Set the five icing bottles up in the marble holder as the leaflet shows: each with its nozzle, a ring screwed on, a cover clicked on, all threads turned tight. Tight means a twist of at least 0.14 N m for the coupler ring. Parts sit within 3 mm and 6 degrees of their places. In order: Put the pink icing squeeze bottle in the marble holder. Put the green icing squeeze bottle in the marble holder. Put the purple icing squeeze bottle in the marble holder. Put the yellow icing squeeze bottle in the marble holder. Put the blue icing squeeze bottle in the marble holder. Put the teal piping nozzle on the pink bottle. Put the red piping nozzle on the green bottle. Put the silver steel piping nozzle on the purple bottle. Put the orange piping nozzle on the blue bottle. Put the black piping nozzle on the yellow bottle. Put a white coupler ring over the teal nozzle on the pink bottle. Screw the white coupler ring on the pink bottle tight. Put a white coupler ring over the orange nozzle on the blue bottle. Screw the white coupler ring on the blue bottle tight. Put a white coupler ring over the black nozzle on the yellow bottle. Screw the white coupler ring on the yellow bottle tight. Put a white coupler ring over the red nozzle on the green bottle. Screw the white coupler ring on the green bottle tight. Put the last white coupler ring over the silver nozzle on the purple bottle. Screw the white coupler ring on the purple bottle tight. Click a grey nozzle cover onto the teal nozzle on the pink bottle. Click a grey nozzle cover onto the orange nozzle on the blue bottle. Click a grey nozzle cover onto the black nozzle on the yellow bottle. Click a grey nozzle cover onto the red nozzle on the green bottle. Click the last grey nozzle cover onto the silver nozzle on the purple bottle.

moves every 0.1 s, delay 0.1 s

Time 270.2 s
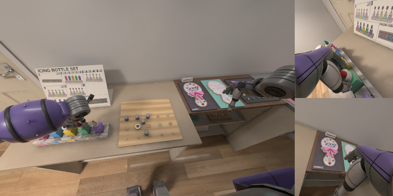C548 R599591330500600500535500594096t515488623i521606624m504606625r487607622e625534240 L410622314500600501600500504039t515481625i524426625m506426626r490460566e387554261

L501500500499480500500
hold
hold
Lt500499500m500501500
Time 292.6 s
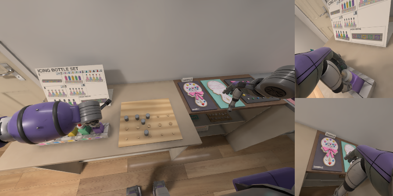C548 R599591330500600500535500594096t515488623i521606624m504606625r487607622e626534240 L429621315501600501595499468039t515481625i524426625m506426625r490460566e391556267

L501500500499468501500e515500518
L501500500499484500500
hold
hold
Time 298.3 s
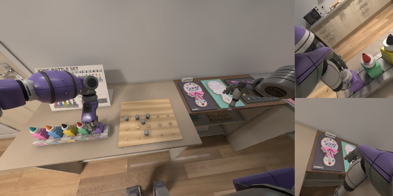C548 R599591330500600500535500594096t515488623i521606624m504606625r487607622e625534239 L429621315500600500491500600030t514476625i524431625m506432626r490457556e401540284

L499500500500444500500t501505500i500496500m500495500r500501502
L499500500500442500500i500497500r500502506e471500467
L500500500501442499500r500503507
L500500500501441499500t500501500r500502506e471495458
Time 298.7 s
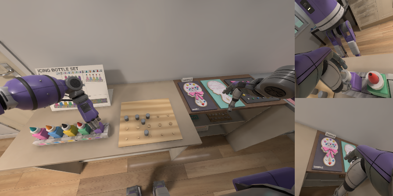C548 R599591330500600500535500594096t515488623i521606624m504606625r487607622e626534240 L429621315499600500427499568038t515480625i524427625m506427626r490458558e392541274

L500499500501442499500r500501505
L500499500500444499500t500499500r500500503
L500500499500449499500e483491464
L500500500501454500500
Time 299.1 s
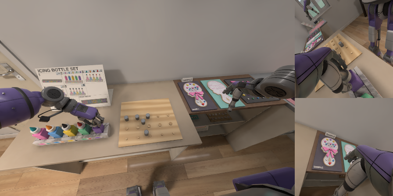C548 R599591330500600500535500594096t515488623i521606624m504606625r487607622e626534240 L429622315499600500400499492040t515481625i524426625m506426626r490460565e381539257

L500499500501459500500e492485481
L501499500501466499500
L501499500501472499500
L502500499500475499500e497502489
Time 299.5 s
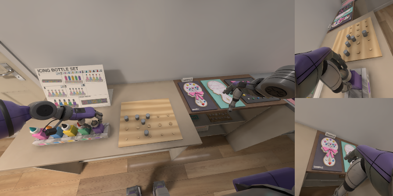C548 R599591330500600500535500594096t515488623i521606624m504606625r487607622e626534239 L429621315499600500421499439039t515480625i524426625m506426626r490460565e377533249

L501499499500475499500r500500501
L500501499500472500500
L500500501500469501500
L500500501500466501500
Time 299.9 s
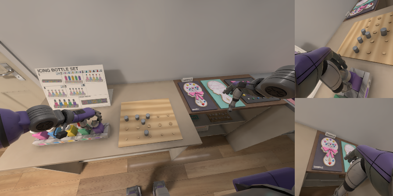C548 R599591330500600500535500594096t515488623i521606624m504606625r487607622e626534239 L429621315500600499448499415039t515480625i524426625m506426626r490460566e376535244

L499499501501463500500
L500500501501454500500
L500500501500447500500
L500500501500443500500
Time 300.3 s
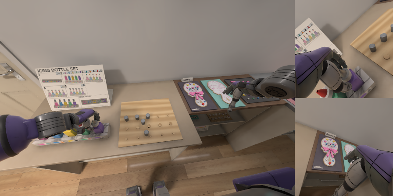C548 R599591330500600500535500594096t515488623i521606624m504606625r487607622e626534239 L429621315500600499500499400039t515480625i524426625m506426626r490460566e377542245

L500500501500442501500e522523542
L501500500500443501500
L501500500499443501500
L500502499498444501500e530523536
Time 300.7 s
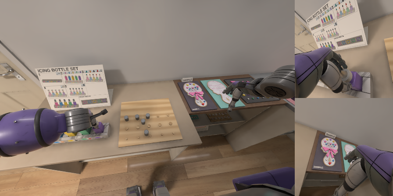C548 R599591330500600500535500594096t515488623i521606624m504606625r487607622e626534240 L429621316501600501574500432039t515480625i524426625m506426626r490460566e385551260

L501501500499445501500
L501500500499453501500e524512524
L501500499499467501500e515500518
L500499500499483501500
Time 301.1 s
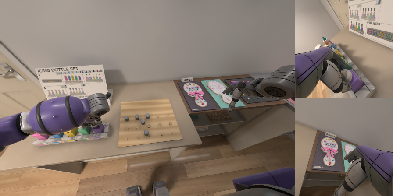C548 R599591330500600500535500594096t515488623i521606624m504606625r487607622e625534239 L429621315501600501600499500039t515480625i524426625m506426626r490460566e396559271

L500501499499495500500
L500500500
hold
Lt500495500i500504500m500505500
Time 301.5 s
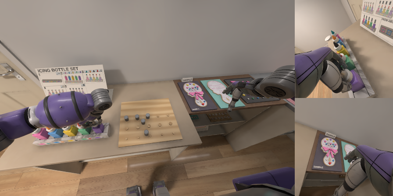C548 R599591330500600500535500594096t515488623i521606624m504606625r487607622e626534240 L429621315500600500599500516039t515480625i524426625m506426626r490460566e398559274

Lm500506500
Lt500495500i500505500m500506500
Lt500500499i500505500m500506500
Lt500501500m500506500
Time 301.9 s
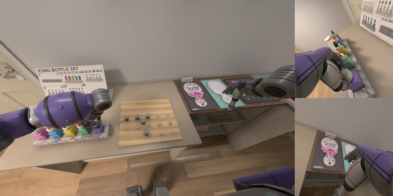C548 R599591330500600500535500594096t515488623i521606624m504606625r487607622e626534240 L429621315500600500599500515030t515476625i524431625m506432626r490460566e398559274

Li500505500m500503500
Lt500494500i499501500m500501499r500500499
Lt501487497i499502499m500503498r500500497
Lt502482496i499504498m500506497
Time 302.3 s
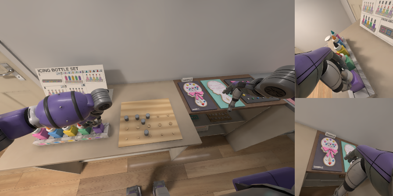C548 R599591330500600500535500594096t515488623i521606624m504606625r487607622e626534240 L429621315500600500599500515028t515477625i524433626m506434626r490460566e398559274

Lt501485496i499506498r500500497
L500500500500504500500t501486497i499508498m500509497r500500497
L500500500500515500500
L500500500500528500500r500500497
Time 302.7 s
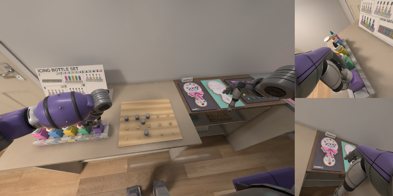C548 R599591330500600500535500594096t515488623i521606624m504606625r487607622e626534240 L429621315500600500599500511026t515475624i524433625m506434625r490460562e398558274

L500500500500542500500e481483485
L500500500500552500500t501485496m499507497r500499497
L500500500500557500500
L500501500500558499500e471477463
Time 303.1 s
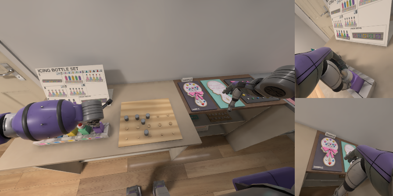C548 R599591330500600500535500594096t515488623i521606624m504606625r487607622e625534240 L429622316500600500587500451026t516475624i524433625m506435625r490459559e391553268

L500500499500557499500m500507498r500499498
L500500499500557499500
L500500499500556499500
L499501499500555499500t499485497r500499499e488480470
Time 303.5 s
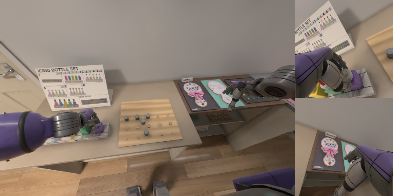C548 R599591330500600500535500594096t515488623i521606624m504606625r487607622e626534239 L429621315499600499523499403026t516475624i524433625m506435625r490458557e380544252

L499501499500546499500
L500501499500540499500e497483496
L500501500500535499500
L500501500500528499500
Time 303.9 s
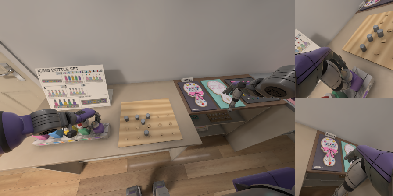C548 R599591330500600500535500594096t515488623i521606624m504606625r487607622e626534239 L429621315499600500459499409026t515475625i524433625m506435625r490457556e376536244

L499501500500524499500
L499501500500522500500
L499501501500521501500e503495510
L500501501499521501500
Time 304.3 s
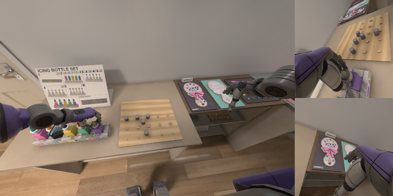C548 R599591330500600500535500594096t515488623i521606624m504606625r487607622e626534239 L429621315500600501431500428026t515475625i524433625m506435626r490457556e377529249

L500501500499527500500e501520500
L500501499500535500500
L499501499500540499500
L500501500500546500500
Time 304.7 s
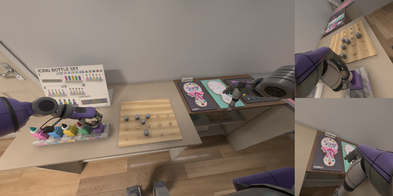C548 R599591330500600500535500594096t515488623i521606624m504606625r487607622e626534240 L429622315499600500408499462026t515475625i524433625m506435626r490457556e378535251

L500501500500554500500
L500501500499557500500e523508543
L500501500499557500500
L500501500500557501500
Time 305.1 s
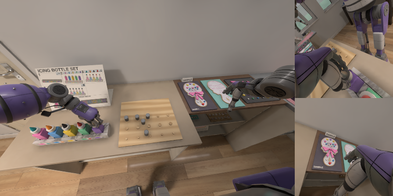C548 R599591330500600500535500594096t515488623i521606624m504606625r487607622e626534240 L429622315501600500406501535026t515475625i524433625m506435626r490457556e385540264

L500501500500558501500e530501539
L499501500500558501500
L499501500500556502500
L499500500500548502500e521495521
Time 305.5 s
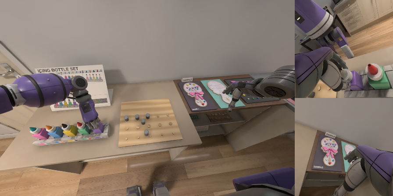C548 R599591330500600500535500594096t515488623i521606624m504606625r487607622e625534240 L429622315502600500461500592026t514475625i524433625m506435626r490457556e396541279

L499500500500538501500
L499500500500521501500
L499500500500508501500
hold
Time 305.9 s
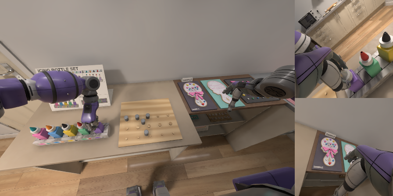C548 R599591330500600500535500594096t515488623i521606624m504606625r487607622e625534240 L429622315501600500505500600026t514475625i524433625m506435626r490457556e402540285

hold
L500501500500499500500t500489497i500505499m500506498
L500501500500496500500t500496499i500502499m500502499
L500500500500490500500t500501500i500499500m500499500
L500500500500481500500t500501500i500498500
